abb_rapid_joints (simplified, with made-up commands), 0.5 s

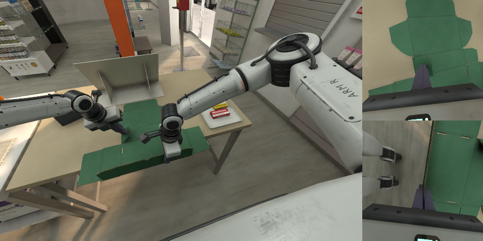R joints 95 19 -122 102 91 -52 -10, 406 -39 825, 0 14 -99, 100 1 0, 3. L joints 93 27 -118 75 101 -46 43, 595 129 848, 21 -23 -95, -4 -97 23, 0. Torso joints 391. Base. Head -17 48. Camera 145 -23 1359, 64 -19 -74, -29 -96 0
T_ROB_R: MoveAbsJ [95.4,19.2,-121.8,101.8,90.5,-51.7,-9.9], v10, fine, tool0;
T_ROB_R: g_MoveTo 2.5;
T_ROB_L: MoveAbsJ [92.6,27.1,-118.4,74.8,101.4,-46.4,43.5], v10, fine, tool0;
T_ROB_L: g_MoveTo 0.0;
Set_torso [391.3];
Set_base [0.0,0.0,0.0];
Set_head [-16.9,48.0];

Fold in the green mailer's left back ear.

T_ROB_R: MoveAbsJ [95.2,19.0,-121.7,101.3,91.1,-52.0,-10.9], v10, fine, tool0;
T_ROB_R: g_MoveTo 0.3;
T_ROB_L: MoveAbsJ [89.6,22.5,-118.9,71.0,99.4,-45.6,45.7], v80, fine, tool0;
Set_head [-16.8,47.9];
